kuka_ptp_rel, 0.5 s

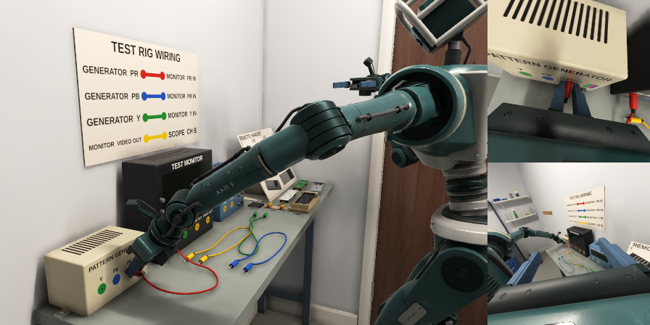R joints 36 29 16 125 -74 84 -14, 379 -170 466, 28 96 -7, 96 -28 0, 110. L joints 67 78 -104 60 120 -17 -19, 481 676 49, 62 17 -76, 27 -96 1, 15. Torso joints 409. Base. Camera -155 1065 427, 63 -75 -19, -77 -64 1

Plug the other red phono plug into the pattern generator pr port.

R: PTP_REL {A1 -0.18, A2 0.05, A3 0.38, A4 0.13, A5 0.26, A6 0.09, A7 -0.01}
L: PTP_REL {A1 0.47, A2 1.92, A3 -1.10, A4 3.19, A5 -2.50, A6 1.40, A7 2.56}
L: GRIP(20.2)
SET_base({forward -0.3, left -0.2, turn_left 0.02})
